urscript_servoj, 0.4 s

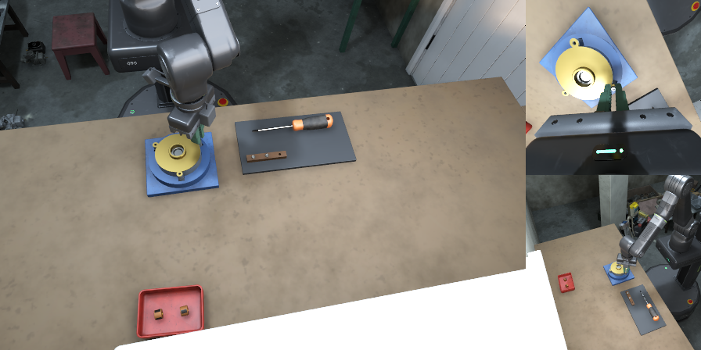R joints -20 38 94 0 48 142, 514 93 71, 0 0 -100, -84 54 0, 7. Torso joints 420. Base. Camera 986 120 750, -46 13 -88, 18 98 6
servoj([-0.3411, 0.6550, 1.6427, 0.0064, 0.8435, 2.4785])
rq_move(238)
set_torso([0.420])
set_base([0.000, 0.000, 0.0000])

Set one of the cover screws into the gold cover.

servoj([-0.3429, 0.6538, 1.6488, -0.0006, 0.8324, 2.9181])
rq_move(203)
set_base([0.000, 0.000, -0.0003])
